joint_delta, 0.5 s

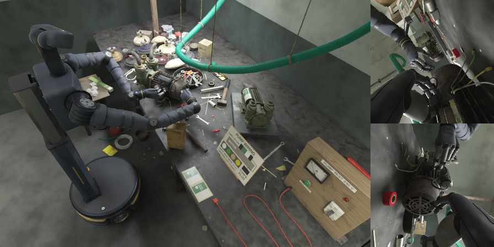R joints 56 16 -40 32 122 -63 -156, 739 -104 883, 74 49 -46, -43 87 25, 56, tips 15 11 124, 24 82 126, 7 82 125, -10 41 66, -22 39 60. L joints 70 24 -118 98 -36 -72 40, 609 49 884, 93 34 -9, -35 93 -9, 18, tips 13 -27 124, 23 -60 125, 5 -61 124, -10 -43 56, -22 -42 51. Torso joints 690. Base. Camera 34 -1117 1932, 37 57 -73, 83 -55 0

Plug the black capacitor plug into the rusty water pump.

R500500500500500500500501t500500500i501501500m500500500r500500500l500501500 L507505503506509507495510t502503500i500493501m500493501r500501505l500501503 B500500500
